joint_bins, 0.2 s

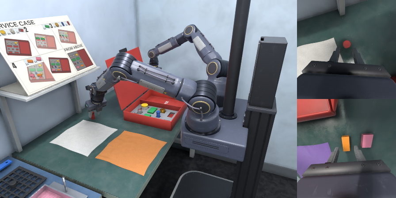R joints 33 50 21 69 -40 62 -87, 557 -407 69, 0 1 -100, 100 -6 0, 49. L joints 9 64 17 68 -46 28 3, 696 142 43, 44 -19 -88, -40 -92 0, 41. Torso joints 486. Base. Camera -101 1014 657, 41 -81 -42, -90 -44 -3

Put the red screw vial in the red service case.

128 128 128 128 128 128 128 113 127 133 131 118 130 133 124 95 128 128 128 128
